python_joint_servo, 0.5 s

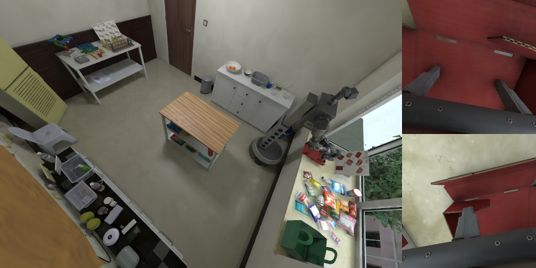R joints 24 -9 -20 66 0 -91 -69, 537 -75 699, 2 0 -100, -100 -2 -2, 0. L joints 19 -8 -32 62 13 -85 -69, 479 69 636, 0 10 -99, 100 1 0, 110. Torso joints 771. Base. Camera -522 -1715 2180, -24 50 -83, 80 59 12
right.servo_j([0.419, -0.158, -0.346, 1.151, -0.005, -1.584, -1.205])
right.gripper.move(0.000)
left.servo_j([0.334, -0.137, -0.562, 1.078, 0.228, -1.489, -1.212])
left.gripper.move(0.110)
torso.move(0.771)
base.move(0.000, 0.000, 0.000)

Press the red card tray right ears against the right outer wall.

right.servo_j([0.431, -0.135, -0.361, 1.232, -0.012, -1.591, -1.193])
left.servo_j([0.333, -0.140, -0.562, 1.050, 0.226, -1.462, -1.209])
torso.move(0.770)
